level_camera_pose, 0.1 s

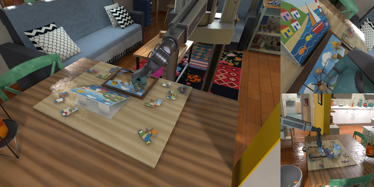R -7 551 734, 4 100 0, -87 4 50, 5, tips 15 32 122, 17 69 123, 6 36 87, -9 31 78, -19 32 70. Base. Camera 596, 0 63 78, 100 0 0
R498638434504600500413504550005t500500500i500500500m500500500r500500500l500500500 B500500500

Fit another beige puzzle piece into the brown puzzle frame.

R498635434504600500413504550009t500497500i499501500
